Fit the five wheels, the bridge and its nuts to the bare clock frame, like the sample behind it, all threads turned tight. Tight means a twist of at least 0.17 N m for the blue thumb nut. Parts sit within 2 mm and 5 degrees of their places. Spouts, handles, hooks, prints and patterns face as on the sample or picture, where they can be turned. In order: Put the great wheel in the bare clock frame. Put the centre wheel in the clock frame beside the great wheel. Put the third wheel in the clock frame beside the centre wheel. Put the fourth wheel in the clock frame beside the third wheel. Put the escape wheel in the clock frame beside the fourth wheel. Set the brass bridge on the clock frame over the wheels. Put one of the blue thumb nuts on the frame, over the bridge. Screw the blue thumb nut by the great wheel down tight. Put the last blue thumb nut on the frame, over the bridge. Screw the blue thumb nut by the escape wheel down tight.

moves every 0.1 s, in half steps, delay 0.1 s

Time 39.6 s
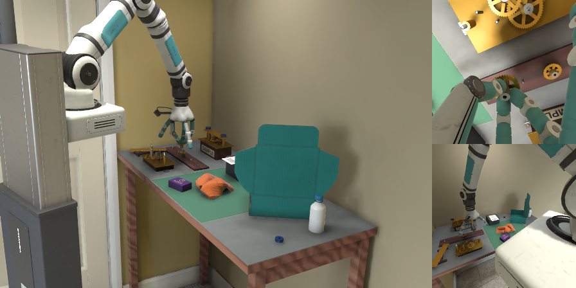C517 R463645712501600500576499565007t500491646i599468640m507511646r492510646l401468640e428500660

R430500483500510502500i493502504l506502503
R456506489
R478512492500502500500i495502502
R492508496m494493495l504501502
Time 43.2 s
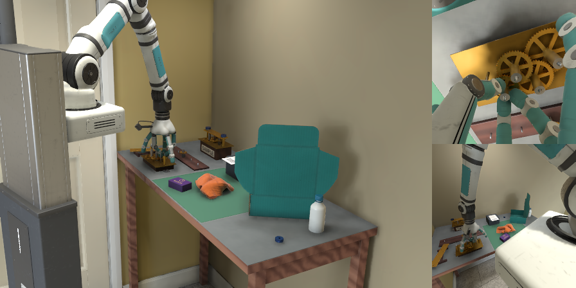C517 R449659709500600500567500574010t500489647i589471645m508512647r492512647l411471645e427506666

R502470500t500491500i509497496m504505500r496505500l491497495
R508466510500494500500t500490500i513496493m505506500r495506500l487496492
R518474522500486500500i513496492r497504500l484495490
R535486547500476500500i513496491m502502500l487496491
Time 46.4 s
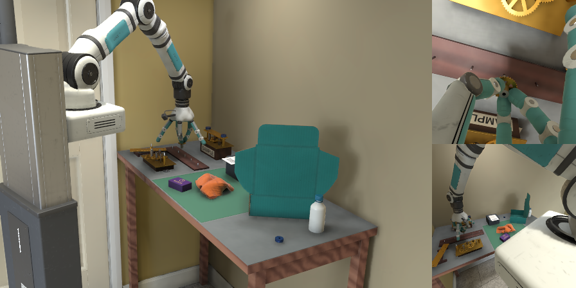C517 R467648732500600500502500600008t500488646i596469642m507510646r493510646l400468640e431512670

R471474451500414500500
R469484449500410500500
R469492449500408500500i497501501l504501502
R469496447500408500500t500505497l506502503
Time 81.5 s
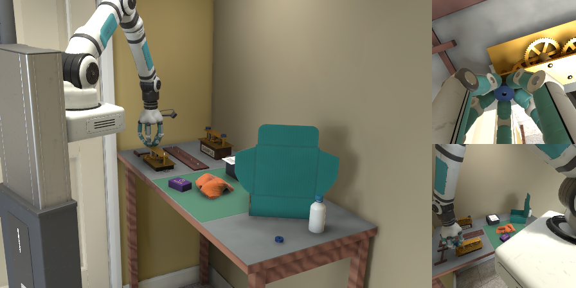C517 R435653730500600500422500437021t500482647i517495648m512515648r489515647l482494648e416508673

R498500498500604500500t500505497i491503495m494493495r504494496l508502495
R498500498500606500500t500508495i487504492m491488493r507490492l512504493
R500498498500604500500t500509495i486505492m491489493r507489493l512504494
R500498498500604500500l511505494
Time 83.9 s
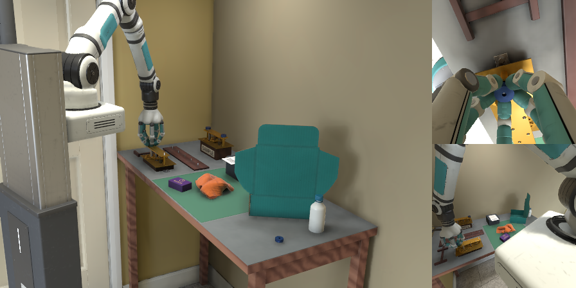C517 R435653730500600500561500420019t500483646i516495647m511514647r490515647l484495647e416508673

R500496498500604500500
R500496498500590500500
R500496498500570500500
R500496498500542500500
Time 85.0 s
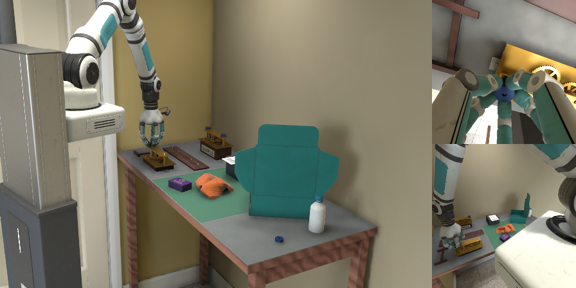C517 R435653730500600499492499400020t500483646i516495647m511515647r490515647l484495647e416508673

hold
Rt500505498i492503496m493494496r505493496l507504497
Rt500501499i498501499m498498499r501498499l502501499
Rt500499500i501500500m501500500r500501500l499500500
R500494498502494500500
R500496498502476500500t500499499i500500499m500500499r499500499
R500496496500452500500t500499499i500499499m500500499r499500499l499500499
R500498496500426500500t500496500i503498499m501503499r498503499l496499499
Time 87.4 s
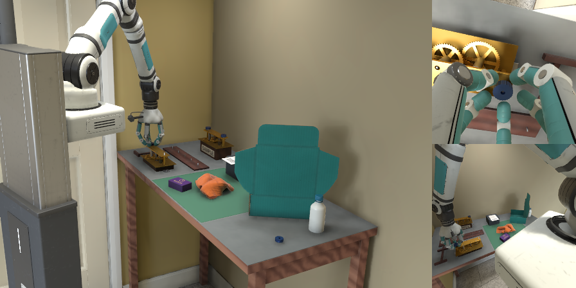C517 R435653730500600500502500600033t500476646i523493647m515520647r485520646l477493646e416508673

R500496496500396500500
R500498498502396500500
R500498498502394500500
R500498498500394500500
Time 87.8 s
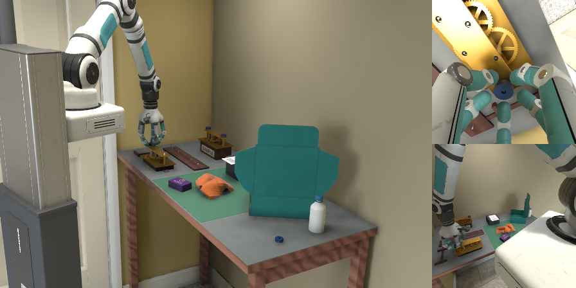C517 R435653730500600500430500572033t500476646i523493647m515520647r485520646l477493646e416508673

R500498496500396500500
R500498496500396500500
R500498498500396500500
R500498498500394500500
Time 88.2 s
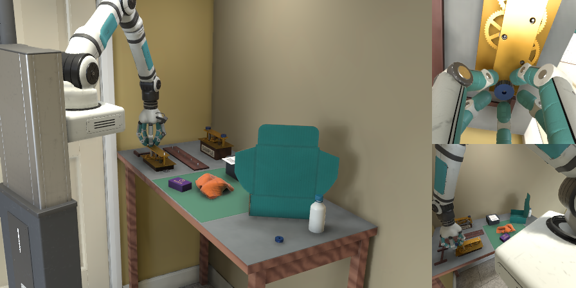C517 R435653730500600500400500501033t500476646i523493647m515520647r485520646l477493646e416508673

R500498498500394500500
R500498498500396500500
R500498498502410500500
R500498496502430500500
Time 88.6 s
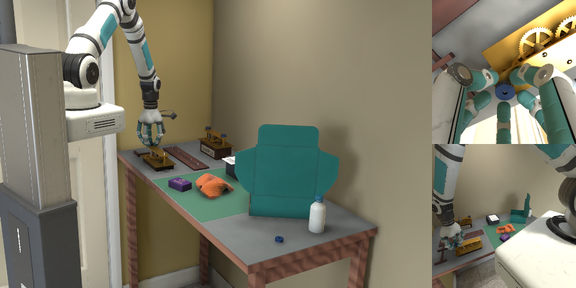C517 R435653730500600499428500430033t500476646i523493647m515520647r485520646l477493646e416508673

R500496496500458500500
hold
hold
hold
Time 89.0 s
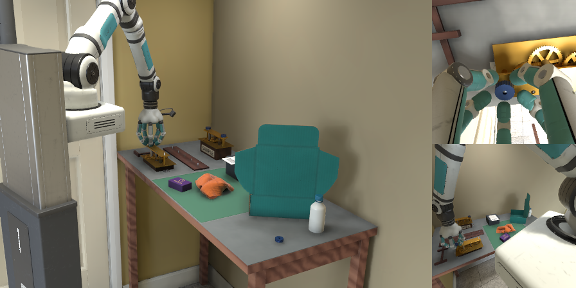C517 R435653730500600500448500414033t500476646i523493647m515520647r485520646l477493646e416508673

hold
hold
R500500496
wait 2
R500498498
hold
Rt500502500i498500500m498497499r501498500l501500500
Rt500505500i495501500m496495499r503496500l504501500
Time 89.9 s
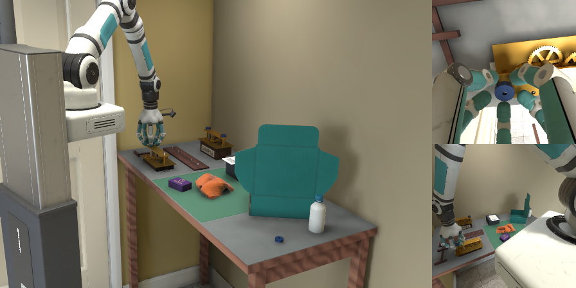C517 R435653730500600500448500415032t500476646i523493647m515520647r486519646l477493646e416508673

R500500498m496496500
R500500498500502500500t500505500i495502500m497496500r503496500l504501500
R500500496500510500500t500505500i495502500m497496500r503496500l504501500
R500498496500528500500t500505500i495502500m500499500r503496500l504501501
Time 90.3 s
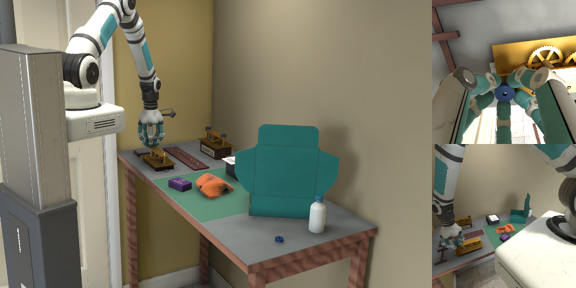C517 R435653730500600500445500416021t500482647i518494647m511515647r489515647l481494646e416508673

R500498498500552500500t500499500i500500499r501500500l504501501
R500500498500580500500t500502499i497502498m498497498r502497498l502501499
R498500498502598500500t500505497i492503496m494492496r505493496l506502496
R500498496502604500500t500509496i487505494m491490494r506489494l509503494
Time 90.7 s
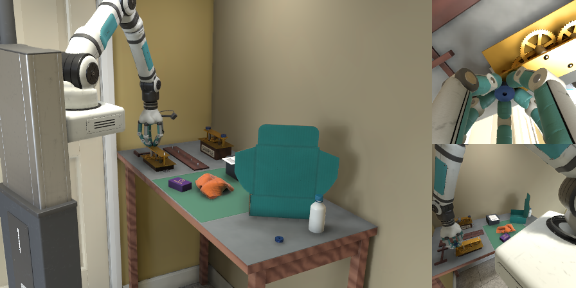C517 R435653730500600500410500457020t500483647i518493647m512514647r490515647l483494647e416508673

R500498498500604500500t500510495i486506493m490489493r507489493l511503493
R500498498500604500500m491490493
R498498498500606500500
R498498498500606500500i488506493
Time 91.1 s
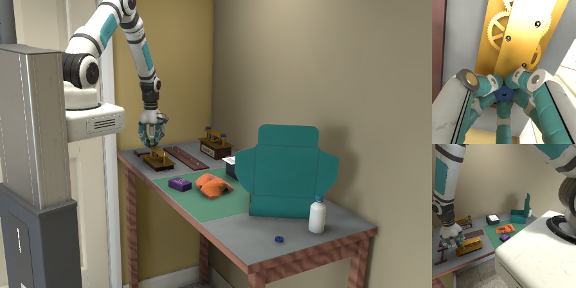C517 R435653730500600500406500534018t500483647i516493647m511514647r489514646l483494646e416508673

R500498498500604500500
R500498498500604500500
R500498500500606500500
R500496500500606500500
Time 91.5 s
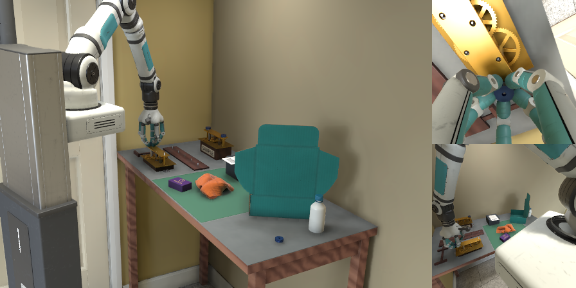C517 R435653730500600499458501591018t500483647i516493647m511514647r489514646l483494646e416508673

R500496498502606498500
R500498498502606498500
R500498500500604500500
R500496500500604500500
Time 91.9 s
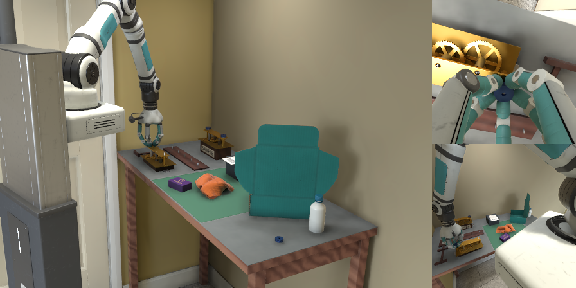C517 R435653730500600500535500594018t500483647i516493647m510514647r489514646l483494646e416508673

R500496498500606500500
R500496498502606500500
R500496498502606500500
R500496498500606500500
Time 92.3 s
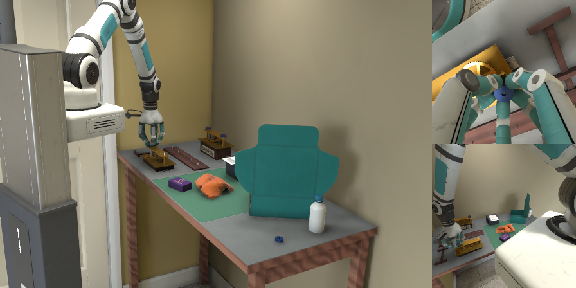C517 R435653730500600500591500541018t500483647i516494647m510514646r489514646l483494646e416508673

R500496498500604500500
R500496498500604500500
R500496498500606500500
R500496498500606500500
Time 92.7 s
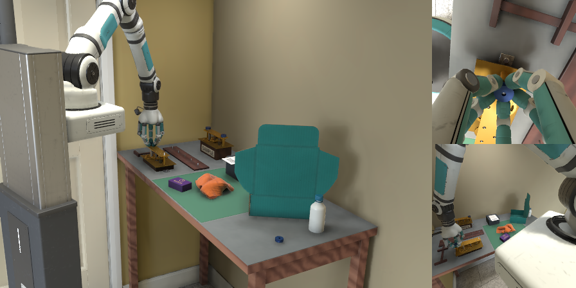C517 R435653730500600500593500464018t500483647i516494647m510514646r489514647l483494646e416508673

R500496498500604500500
R500496498500604500500t500506497i492505496m494494496r506493496l508502496
R500496498500606500500t500507496i491505495m493493495r507492495l510502495
R500496498500604500500t500509496i489506494m492491494r508491494l512503494
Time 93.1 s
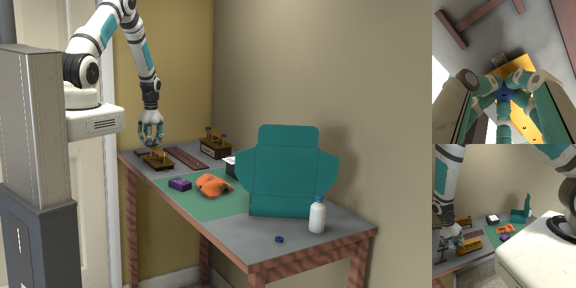C517 R435653730500600500540500408019t500483647i516494647m510514647r489514647l483494646e416508673

R500498498500586500500t500509495m492490493r508490493l512503493
R500498498500564500500
R500498496500536500500r508489493
R500498496500514500500
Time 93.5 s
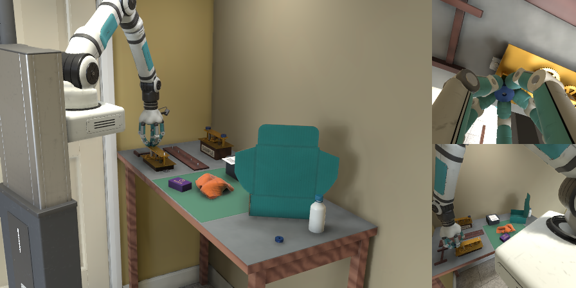C517 R435653730500600500492500400018t500484646i516494647m511514647r490515647l483494646e416508673

hold
hold
R498496498t500507497i491505495m493492495r506491495l509503495
R498494498500498500500t500503499i496502498m497497498r502497498l504501498
Rt500499500i500499500m500501500r500501500l499500500
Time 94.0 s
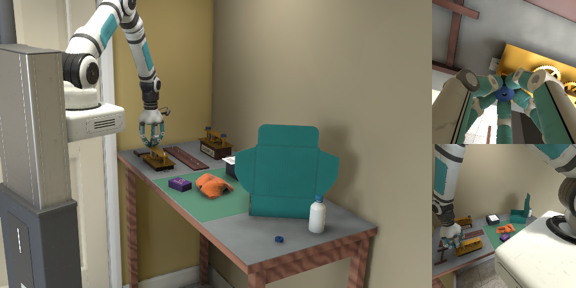C517 R435653730500600499491499400019t500483647i517494647m511514647r489515647l483494646e416508673

R500494496502494500500r500501500
R500496496502476500500i501500500m500500499r500501500
R500496498500452500500t500499499m500500499r500501499l499500499
R500498498500426500500t500497499i502500499m502502499r499502499l497499499
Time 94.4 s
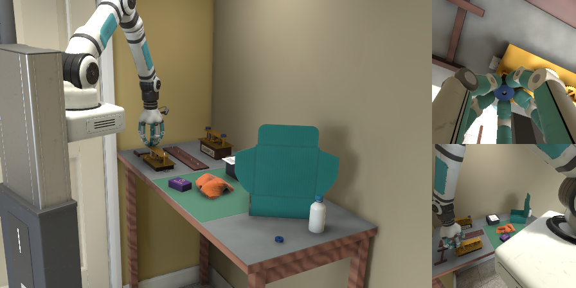C517 R435653730500600500510500401023t500482647i518493647m512516647r488516647l482494646e416508673

R500498498500406500500t500494499i505499499m504504499r497504499l495498500
R500498496500398500500t500495500m504505500r497504500
R500498496500394500500m502503500r498502500l498499501
R500498498500394500500t500499501m500501501
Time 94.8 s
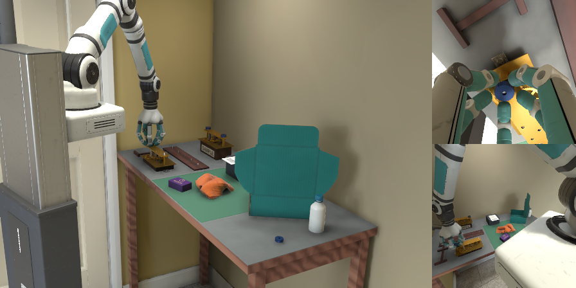C517 R435653730500600500575500434033t500476646i523492646m515520646r486520646l477493646e416508673

R500498498500396500500
R500498498500396502500
R500498496500394502500
R500498496500394500500
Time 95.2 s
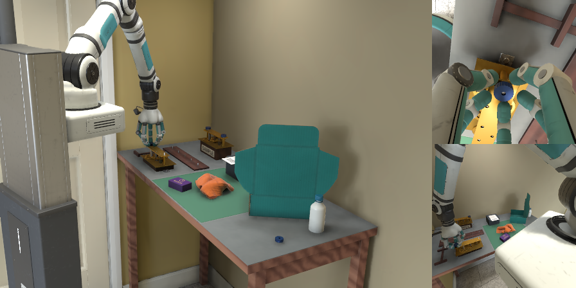C517 R435653730500600500600500507033t500476647i523492646m515520647r486520646l477492646e416508673

R500498498500396500500
R500498498500396500500
R500498498500394500500
R500498498500394500500
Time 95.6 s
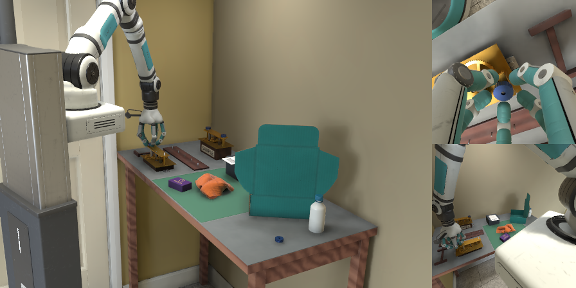C517 R435653730500600500565500576033t500476647i523492646m515520647r486520646l477492646e416508673

R500498498500396500500
R500498496500396500500
R500496496500394500500
R500496498500394500500
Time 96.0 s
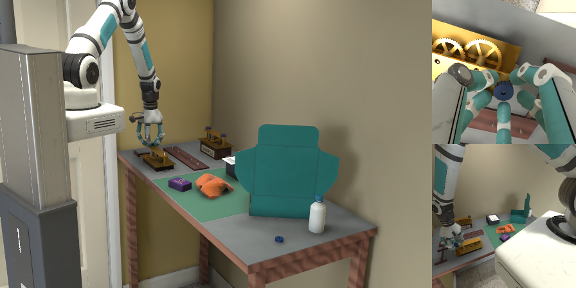C517 R435653730500600500492500600033t500476647i523492646m515520647r486520646l477492646e416508673

R500498498500396500500
R500498498500396500500
R500498498500394500500
R500498496500394500500
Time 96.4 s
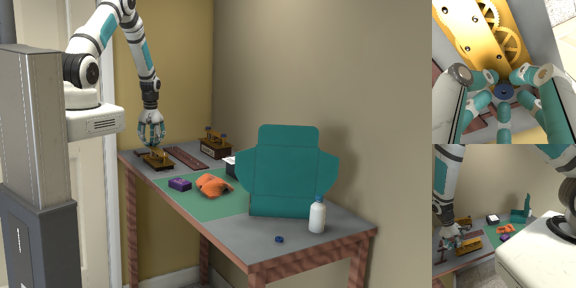C517 R435653730500600500423500564033t500476647i523492646m515520647r486520646l477492646e416508673

R500498496500396500500
R500498498500396500500
R500498498500396500500
R500498496500394502500
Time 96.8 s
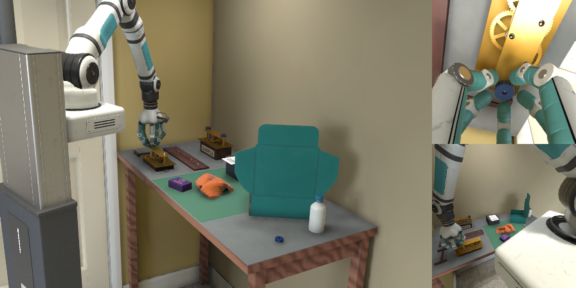C517 R435653730500600500400500491033t500476647i523492646m515520647r486520646l477492646e416508673

R500498496500394502500
R500498498500396500500
R500498498502410500500
R500498498502430500500
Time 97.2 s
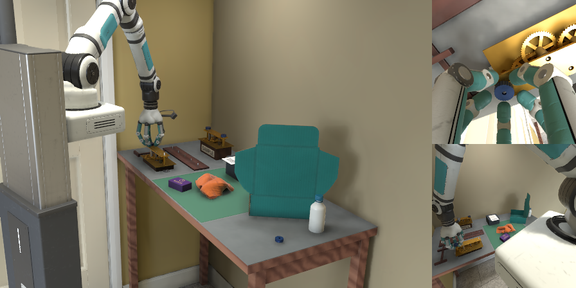C517 R435653730500600500433500425033t500476647i523492646m515520647r486520646l477492646e416508673

R500496498500458500500
hold
hold
R500500496t500501500m499499500
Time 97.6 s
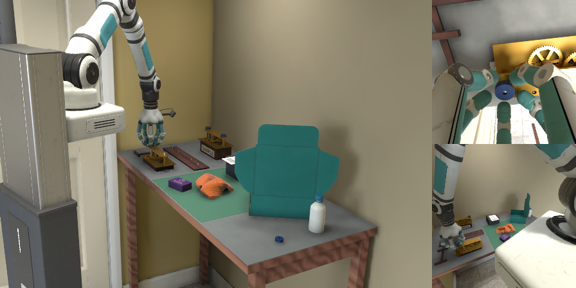C517 R435653730500600500448500414033t500476647i523492646m515520647r486520646l477492646e416508673

R500502496t500505500i497501501m497496500r502497501l503501501
R500500498500502500500t500505500i496502501l504501501
R500498498500506500500t500505500i496502500m497495500r503496500l505502500
R500498498500524500500t500505500i494502500m497495500r504495500l506502500
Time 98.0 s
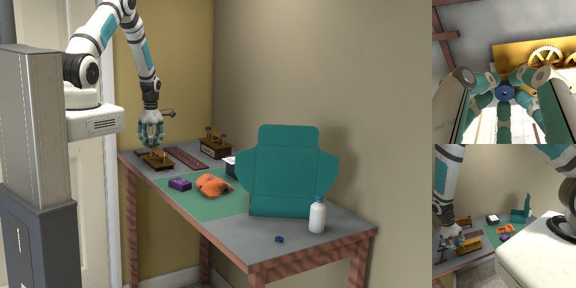C517 R435653730500600499447499415025t500481647i520493647m512516647r487517647l481493647e416508673

R500498496502548500500t500505500i494502500m496495500r502497500l506502500
R500500496502576500500t500500499m499500499r500500499l506502499
R500500498500596500500t500504498i496502497m496496497r503495497l505501497
R498500498500604500500t500509495i490505493m491490493r508489493l512503493
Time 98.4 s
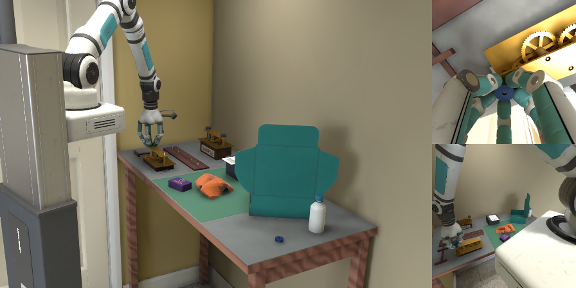C517 R435653730500600500411500454021t500482647i517493648m512515647r489516647l483496648e416508673

R498500498500604500500t500513493i484507489m487485489r511484490l518504489
R498498496500604500500t500514493i482509488m486484488r511484490l519504488
R498498498500606500500r510486491
R498498498500606500500l519503489
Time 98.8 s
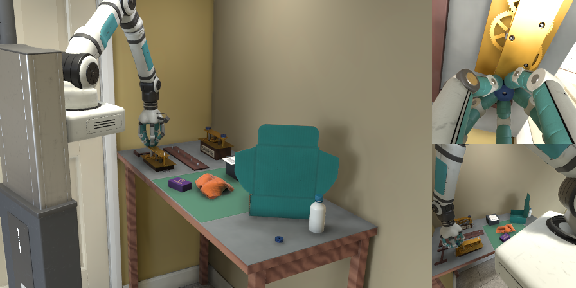C517 R435653730500600500405500530018t500484647i516492646m512513647r490513646l484496646e416508673

R498498498500606500500m486486489
R498498498500606500500
R498498498500606500500i484512489l519501489
R498498498500606500500
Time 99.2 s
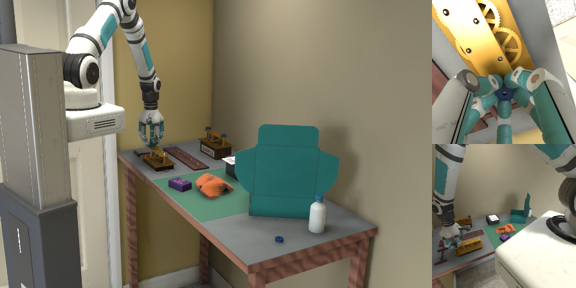C517 R435653730500600500454500589018t500484647i516492646m513512647r491514646l484497646e416508673

R498498498500606500500i484513489m484487489l520499489
R498498500502606500500i484514489m483488489r507484491l521496489
R498498500502606500500i484512490m480491489r504482491
R500498500502606500500i487511491m479494490r502479490l521499488
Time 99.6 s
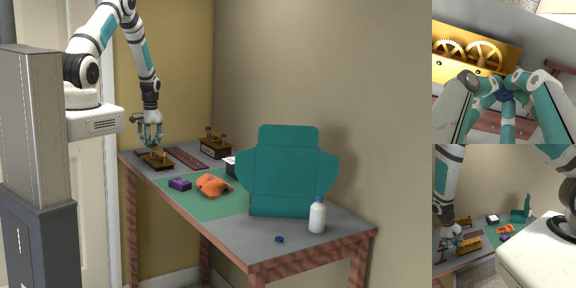C517 R434653730500600500531500595017t500484647i514493645m515508646r495517646l483496647e416508673

R502498500500608500500
R502498500500608500500i489514491m478496490r500477489l523496487
R502498500502608500500m477497490r498476489l524494487
R502498498502608500500t501513492i490517491r496475489l525491487
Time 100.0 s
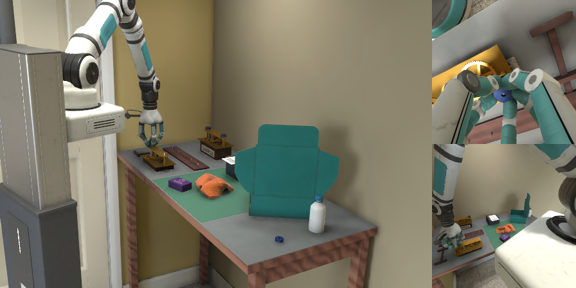C517 R434653730500600499589500545017t500483647i514494645m511510646r498517645l481499647e416508673

R500498496502608500500i490513492m481495491r494477491
R500498492500608500500t501515491i490510493m482496492l526496486
R498500494502608500500t501515492i490501495m488492492l525500486
R498500494500608500500i490497496m489490492l520512487
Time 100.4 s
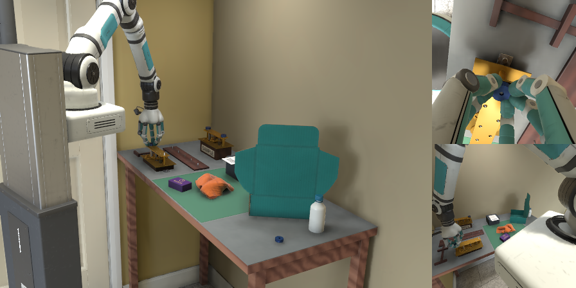C517 R435653731500600500595500468017t500483647i514503644m506514646r494516646l487485646e416508673

R496500494500608500500i490496496m490490492r499477490l516516489
R496500494500608500500
R494500490500600502500t501514492m488490492r497475489l516517488
R494500490500590502500t501512493l516518488
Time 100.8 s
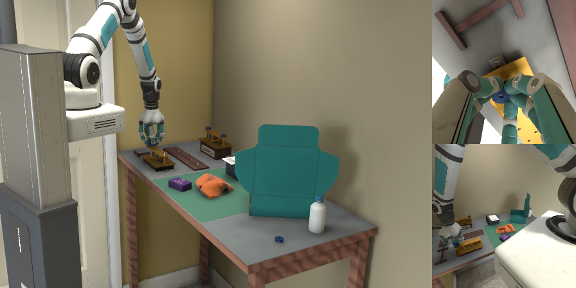C517 R435653731500600500546500411016t500485646i513497645m510512646r497518646l486489646e416508673

R494500492498574500500
R496500492498560500500
R494500492500544500500t501513493i492505495m483493491
R494500492500530500500t501512493i493507496l520511487
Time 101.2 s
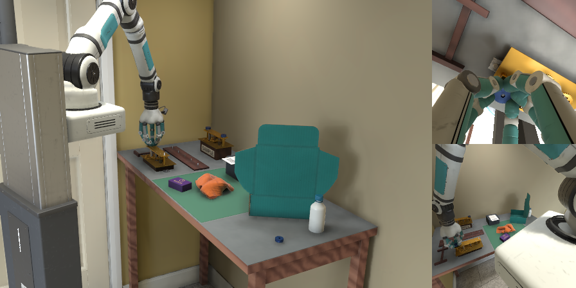C517 R436653731500600501502501400016t500486646i511494645m512509646r500519645l482494647e416508673

R492500494498520502500
R492500494498514502500t501511493i494507496m481496491l522508486
Rt501511493l523507486
Rt501511494i495507496
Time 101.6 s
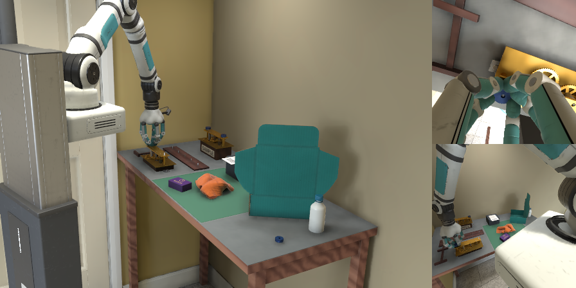C517 R436653731500600500492500400015t500487645i511495645m512508645r502519645l482495647e417508673

Rt501511494i495508496m480497491
Rt501511494
Rt501509495i495505497m483497493r497479491l521506488
R492498494t501504498i498503499m494498498r500492497l509502496
R492496494t500499500i500499500m500501500r499500500l500500501
Rl499500500
R494498494500496500500i500500499m499501499r497500500
R496498494500480500500t500500499i500501499m498501499r497500500l498500499
